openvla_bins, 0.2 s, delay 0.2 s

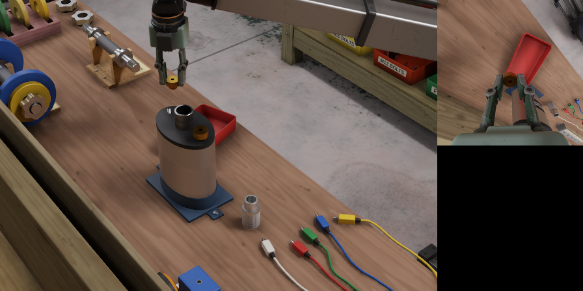R -98 -145 1540, 2 78 63, 99 8 -14, 27. Camera 1011, -2 -78 -63

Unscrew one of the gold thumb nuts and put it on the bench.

128 130 153 129 183 172 60
